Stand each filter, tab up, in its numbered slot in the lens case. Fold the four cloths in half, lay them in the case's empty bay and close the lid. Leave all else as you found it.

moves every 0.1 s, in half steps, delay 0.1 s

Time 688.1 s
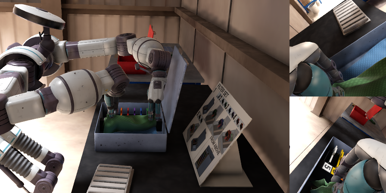C520 R471640579499599513497487599000t522554650i531571654m506567652e384603487 L517640581499599513497487599000t523448651i532431654m506436652e479586704

R501516478504500500500 L503516478e500498468
R500516480e486508498 L501516478502500498500
R500514480502500500500 L500514480504500498500
R502510480502500498500 L500508480
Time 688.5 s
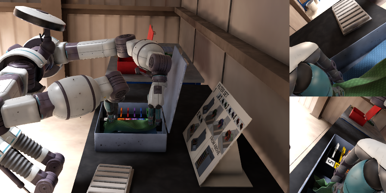C520 R471643575499599516497484599000t522554650i531571654m506567652e380604486 L517644577499599516497484599000t523448651i532431654m506436652e479585698

R500518480502500500500 L498518482502500500500
R502514482 L502514482
R502512484 L502512482
R500510486 L502512484
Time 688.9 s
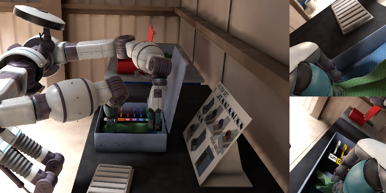C520 R472646571499599517497483598000t522554650i531571654m506567652e378604486 L517646573499599517497483598000t523448651i532431654m506436652e478587693

R499510488 L501510488
R501506490 L499506490
R501504494 L499504494
hold
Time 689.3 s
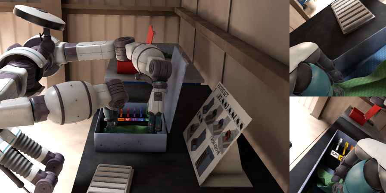C520 R472648568499599517497483599000t522554650i531571654m506567652e377604486 L517648571499599517497483598000t523448651i532431654m506436652e478589691

hold
R500500500 L500500500
hold
R500500498502500500500
hold
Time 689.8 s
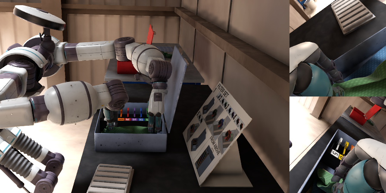C520 R472648568499599517497483599000t522554650i531571654m506567652e377604486 L517648570499599517497483598000t523448651i532431654m506436652e478589691

R500500500
hold
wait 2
R500498498 L500498496
R500496496 L501496494
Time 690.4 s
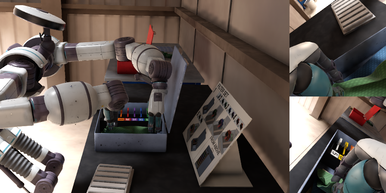C520 R472648568499598518497482598000t522554650i531571654m506567652e377604486 L517648570499599517497483598000t523448651i532431654m506436652e478589690

R501496492 L501496492502500500500
R501496490 L501494490
R501496490 L501494490
R501496494t503522490 Lt502475489
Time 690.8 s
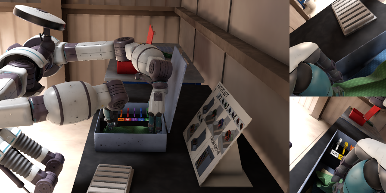C520 R472647566499598518497482598000t522554650i531571654m506567652e377604486 L518647568499598518497482598000t523448651i532431654m506436652e478588688

Rt502513494i499488495m500499499 L500500498t501484493i497513494m500500499
Rt500494500i499501499m500508501 Lt499503499i498498498m500490501
R500500498t500481503i499510501m500514503 Lt499517502i498488500m500484502
Rt500479503i499512501m500514503 Lt499520502i499487500m500484502
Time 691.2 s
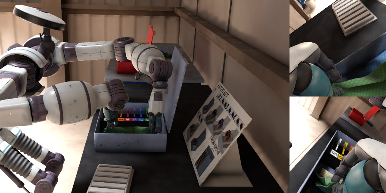C520 R472647566499598518497482598000t521551650i530572653m506572652e376604486 L518647568499598518497482598000t522449650i531429653m506430653e477588687

Ri500510501m500508501 Lt500516502i499489501
Rt500494501i500503500m500502500 Lt500506501i500496501
Rt500499500
Ri500501500m500501500 L498498498t500501500m500497501
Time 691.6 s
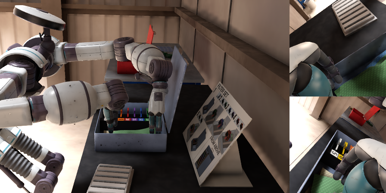C520 R472647566499598518497482598029t522533653i530582654m506582654e376604486 L518647568499598518497482598029t522467653i530417655m506419654e478588688

R500496498t500498500i500503500m500503500 L497496496t500502500i500498500m500494501
R501490494t500498500i500502500m500502500 L497490492t500501500i500499500m500496501
R499484490t500495500i500504500m500504500 L497486490t500503500i500496500m500492501
R499482488t500498500i500501500m500502500 L500480486t500501500i500499500m500494501
